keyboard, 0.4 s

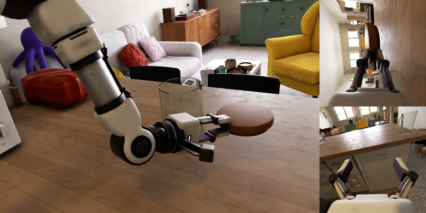R 208 362 -292, 59 7 81, 79 14 -59, 96. L 105 307 518, 85 21 49, -17 98 -11, 18. Camera 460, -5 43 90, 99 11 0

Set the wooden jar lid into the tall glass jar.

L> a16 r77 w9 k2 q13 j2 x8
